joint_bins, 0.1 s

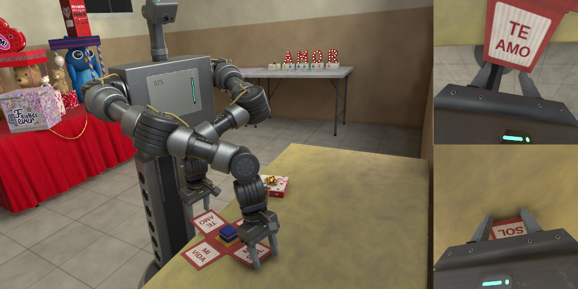R joints 84 1 -115 57 -57 2 -30, 645 -70 26, 17 7 -98, 0 -100 -7, 60. L joints 82 -17 -112 91 -70 2 22, 319 -78 25, -18 6 -98, 5 -100 -7, 60. Torso joints 747. Base. Camera 1144 -548 634, -77 54 -35, 60 80 -9

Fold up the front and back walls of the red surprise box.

131 124 126 119 120 141 121 140 133 125 129 134 125 122 133 138 128 128 128 128
